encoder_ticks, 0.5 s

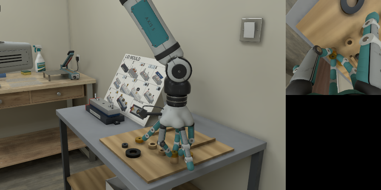R joints 63 59 88 0 33 -37, 318 -517 47, 0 0 -100, 89 -45 0, 19, tips 0 -18 146, 108 -35 134, 10 13 147, -11 15 147, -108 -35 133. Torso joints 841. Base. Camera -347 -787 413, 84 48 -26, 50 -87 1
2770,2720,3047,2045,2426,1632,19,0,-18,146,108,-35,134,10,13,147,-11,15,147,-108,-35,133,841,0,0,2048

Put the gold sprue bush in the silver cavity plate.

2769,2680,3067,2044,2445,1633,4,0,-6,140,95,-31,142,2,3,140,-4,5,141,-101,-33,139,842,0,0,2048
